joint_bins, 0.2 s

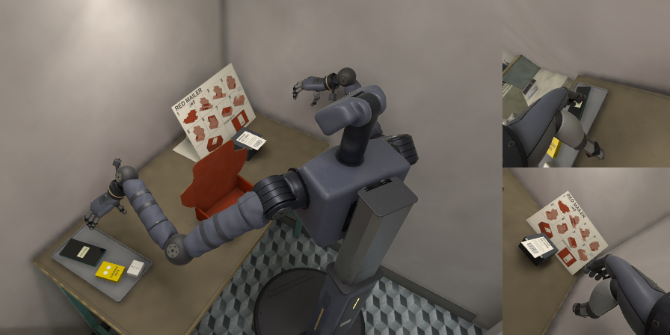R joints 41 29 -9 111 54 -89 -16, 579 -203 1072, 31 5 -95, 67 69 26, 63, tips 15 8 125, 21 86 125, 4 86 125, -12 86 122, -27 88 109. L joints 12 56 10 82 16 -93 71, 443 687 911, 3 1 -100, -2 -100 -2, 96, tips 15 12 123, 21 -106 124, 4 -106 125, -13 -106 122, -28 -104 102. Torso joints 704. Base. Camera -485 580 2019, 61 -31 -73, -43 -90 2

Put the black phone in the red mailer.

128 128 128 128 128 128 128 165 128 128 128 128 128 128 128 128 128 128 128 128 128 128 128 132 127 129 116 120 123 145 255 128 128 128 128 128 128 128 128 128 128 128 128 128 128 128 128 128 128 128
